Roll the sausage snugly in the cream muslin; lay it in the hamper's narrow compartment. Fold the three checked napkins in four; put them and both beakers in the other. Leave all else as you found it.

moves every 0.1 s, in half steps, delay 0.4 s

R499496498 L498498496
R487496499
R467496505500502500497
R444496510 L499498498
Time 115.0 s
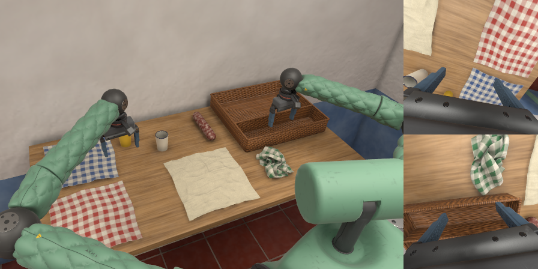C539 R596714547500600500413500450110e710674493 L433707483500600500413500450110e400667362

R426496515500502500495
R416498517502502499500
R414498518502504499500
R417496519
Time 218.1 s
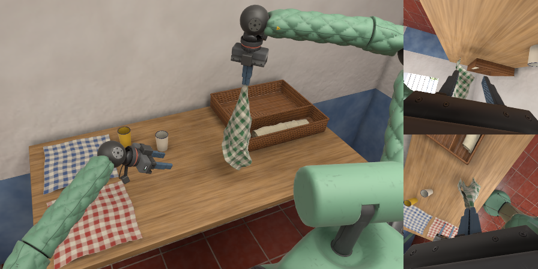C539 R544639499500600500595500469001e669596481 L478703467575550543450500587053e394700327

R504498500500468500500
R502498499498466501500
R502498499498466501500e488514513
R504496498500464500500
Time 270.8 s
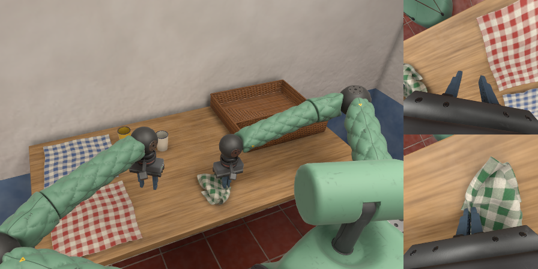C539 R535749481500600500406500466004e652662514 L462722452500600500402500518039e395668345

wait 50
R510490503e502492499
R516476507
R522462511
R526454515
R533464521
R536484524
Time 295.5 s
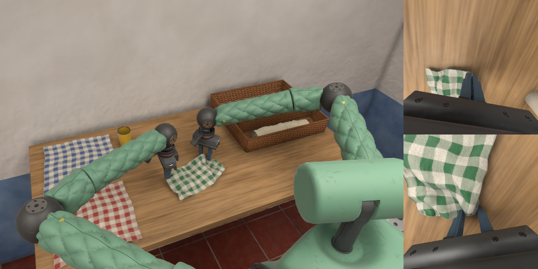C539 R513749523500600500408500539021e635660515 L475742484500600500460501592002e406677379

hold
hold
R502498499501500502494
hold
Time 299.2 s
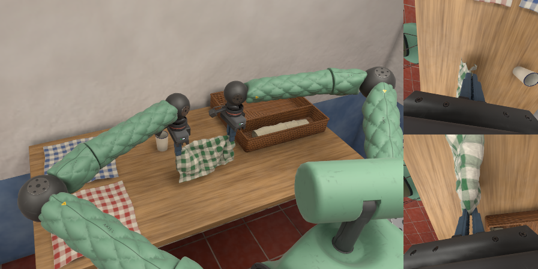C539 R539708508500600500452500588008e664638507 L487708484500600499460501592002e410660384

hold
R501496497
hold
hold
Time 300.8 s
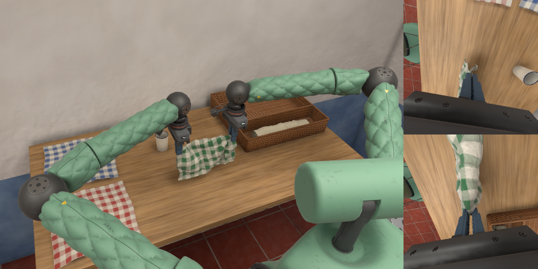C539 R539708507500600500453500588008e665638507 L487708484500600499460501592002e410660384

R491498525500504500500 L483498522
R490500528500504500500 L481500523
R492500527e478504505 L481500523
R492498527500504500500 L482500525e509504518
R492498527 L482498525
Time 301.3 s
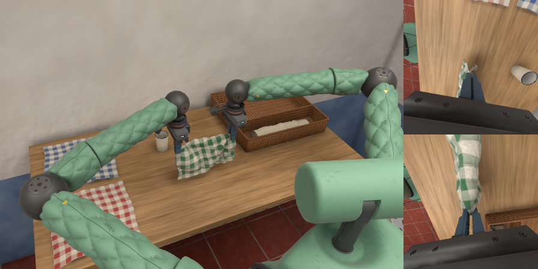C539 R538708511500600500454500589008e663639507 L485708487500600499460501592002e411661386

R492498529 L482498525
R492500527502502499500 L483500522
R491498525502504499500 L482498520
R493498520500504500500 L483498518
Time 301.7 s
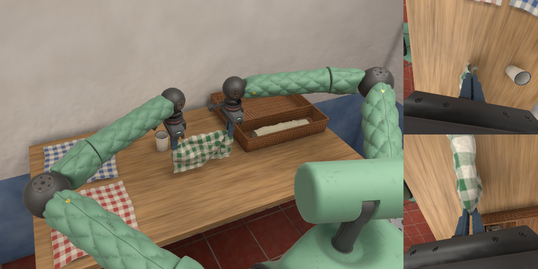C539 R536709518500600499457501590008e661639508 L481709493500600499460501592002e412661388

R495498515 L488498513
R496496510 L493498509
R498496505 L497498503
hold
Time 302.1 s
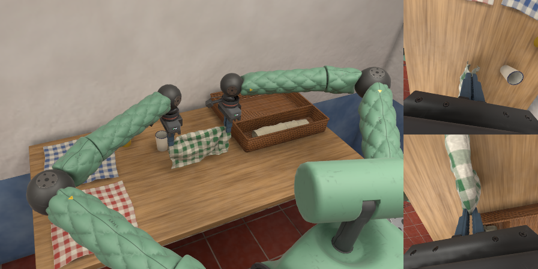C539 R535709524501600500458500591008e659640508 L477709498500600499460501592002e413661390

hold
hold
hold
hold
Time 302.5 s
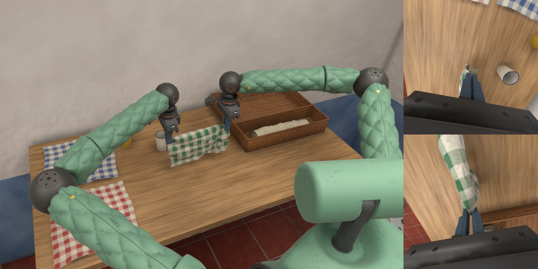C539 R534709526500600499459501591008e659640509 L476709500500600499460501592002e413662391

R498496496
hold
R498496496
hold
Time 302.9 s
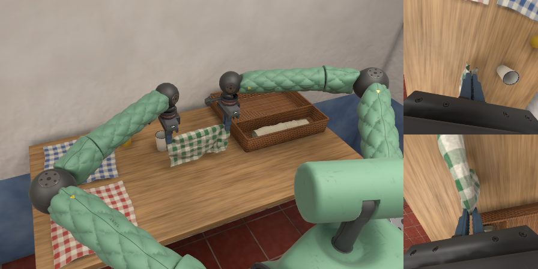C539 R534709526500600500459501591008e659640509 L476709500500600499460501592002e413662391

hold
R502508495503500501500 L501508493503498501500
R504518490503500503500 L502520488
R508528484505500502500 L503530481505500502500
R511534478507500501500 L505532476508500503500e490520487
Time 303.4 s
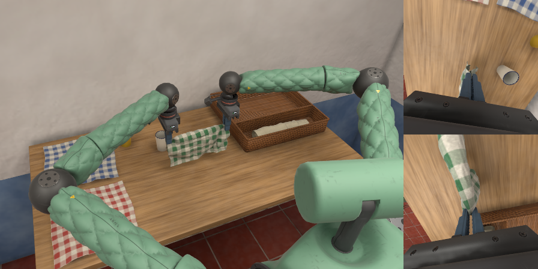C539 R534709526500600500459501591008e659640509 L476709500500600499460501592002e413662391

R513534473508500503500e505512502 L508532471508500503500e489516485
R516530470508500503500 L510528468508500503500
R516528465508500503500 L514528466508500503500
R515526463508500503500 L515528463508500503500
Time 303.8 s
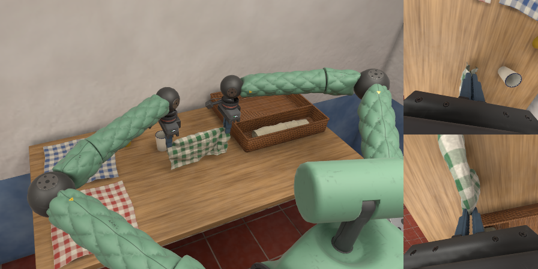C539 R535714524499600503459497591008e661642509 L476715498499600502459497591002e411664387

R515526462509500505500 L517528463508500503500
R516526461509500505500 L516526461509500505500
R516526461510500504500 L518526460510500504500
R518526460510500504500e504508500 L518526460510500504500
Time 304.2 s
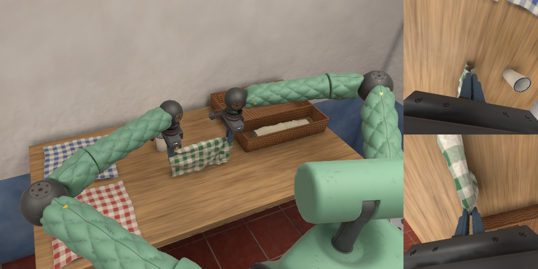C539 R538722518497600509459491591008e665643508 L479722492496600508460491591002e408667382

R517526458510500504500 L516526459510500504500e489512479
R517526458510500504500 L517526458510500504500
R517526458510500504500 L519526457510500504500
R518524460511500506500 L518524460510500504500
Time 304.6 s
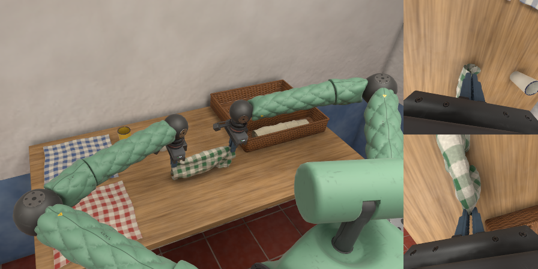C539 R542728510493599516460483590008e669645508 L483728484493599516460483590002e405670377

R517522458511500506500 L517522458510500504500
R519520457510500504500 L519520457510500504500
R517518458510500503500e495508504 L519518457510500504500
R519518457508500503500e497508503 L519520457509500505500
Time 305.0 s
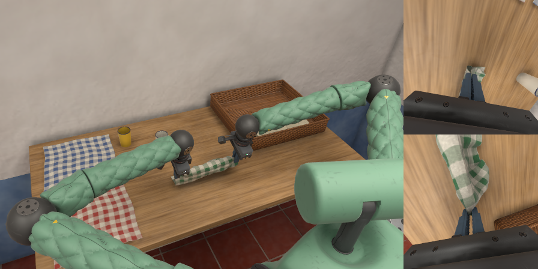C539 R545734501490597524461474588008e671647507 L486734475490597523461475588002e403672372

R517516458508500503500e498512505 L517518458508500503500
R519516457508500503500e493514505 L517516458508500503500
R518514460508500503500 L518514460508500503500
R516510465507500501500 L516510465506500504500
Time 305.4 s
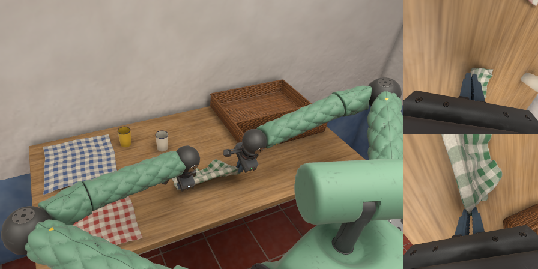C539 R549739493486594531462466586008e672649508 L490739466486594531462466586002e402676368

R512508471505500502500 L512508471505500502500
R509504479 L509504479
L506500489503500501500e501498502
R502498495502500499500 Le502494506
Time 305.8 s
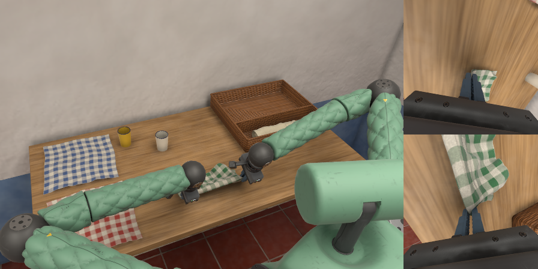C539 R553742484484592536463460584008e672651508 L494743458484592536463460584002e401679366

hold
hold
L499498498
hold
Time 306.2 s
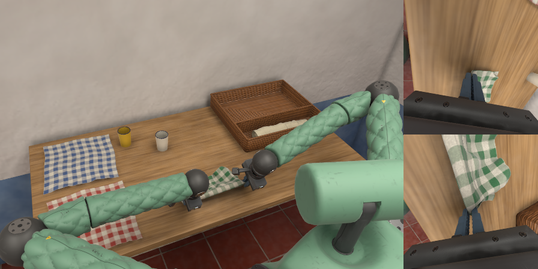C539 R554744481483591538463458583008e672652509 L495744454483591539463458583002e400678365

R499498498500500500518 L501498497500500500520
hold
hold
hold
hold
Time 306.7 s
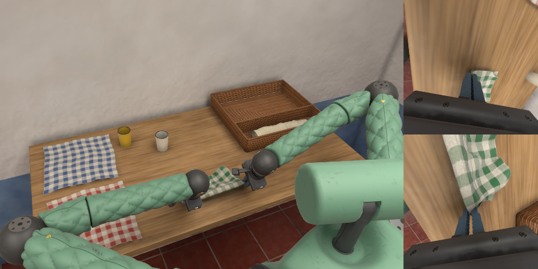C539 R554744481484591539463458583008e671652509 L495744454483591539463458583002e400678365

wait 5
R502498499
hold
hold
hold
R503488492 L501486491
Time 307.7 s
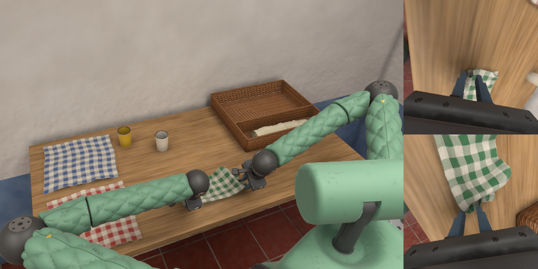C539 R554744481484591539463458583026e671652509 L495744454483591538463458583022e400678365

R510478487500500500503 L499474483500500500504
R515468483 L502464478
R517462482500498500505e518480491 L501462476500500500508
R514462488497496499500 L499466483497500499500
R511468495494492496507 L500476489492500497500
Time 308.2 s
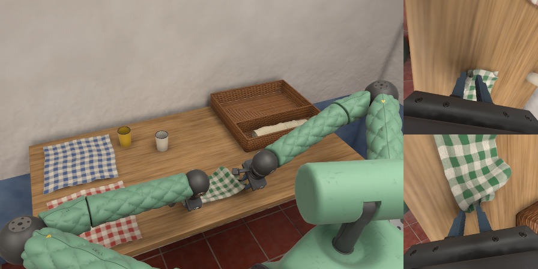C539 R555743480484591538463458583026e673652508 L495742454483591538463458583022e400677364

R510474503490486491500 L499484498487500495500
R512476508484480487505 L496486506482500492506
R513476512481478486500 L492488512479500491500
R514476514481476486500 L491490515478500489503
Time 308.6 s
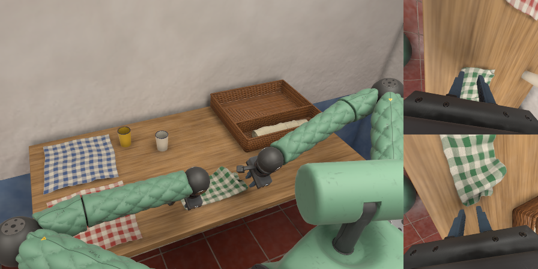C539 R558735477483591537461459583026e678647505 L495735450484591537463459584030e399674362

R515478515481476486500 L490492517480500489500
R516480517481476486504e514494492 L488490518480500489503
R517482519481476486500 L490492517479500491500
R517482519481476486500 L489494515479500491500
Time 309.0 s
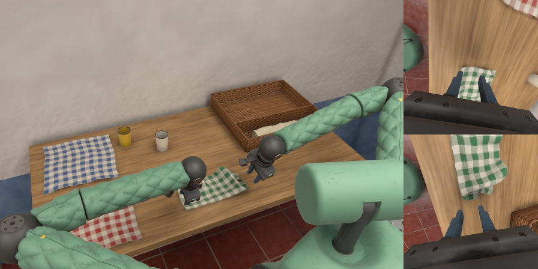C539 R561731480487596524446473580035e685646502 L494733451489596524461473588039e400672363

R515484520484474487500 L491496515482500492500
R514486518489474489500 L494498511486500493503
R513488516495472493500 L495498509492500497500
R514488518498468496503 L495498509e506500515
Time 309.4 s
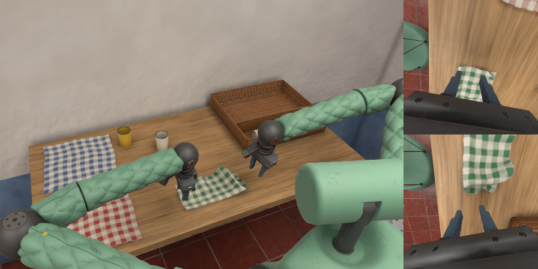C539 R564727484494600508430490571039e689645500 L492732456496600509460490591042e401671367

R512488519499466498500 L496498510e505498513
R512488519500466500500e507502497 L498500512
R510490520500468500500 L498500512
R510490520500466500500 L500500511500500500503
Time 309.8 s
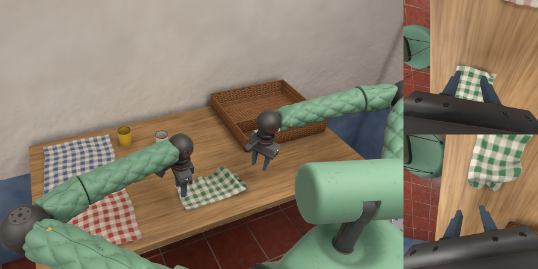C539 R567725488500600500417500556039e691646499 L490732459500600500460500591045e402671369

R512492519500466500500 L499504509
R511492517502468499500 L501504508
R509492516502470499503 L503504507
R508494514500474500500 L504504505
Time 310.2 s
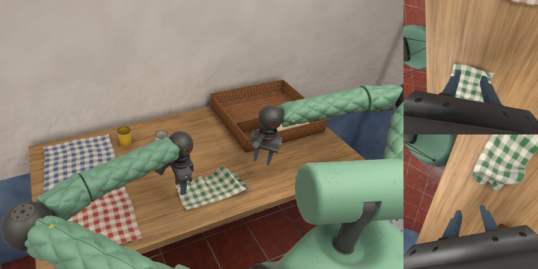C539 R570723493500600500406500533042e694647498 L490732462500600500460500591045e403671371

R507496512500478500500e498500501 L502504504
R506496508500484500500 L501500502
L500498500
hold
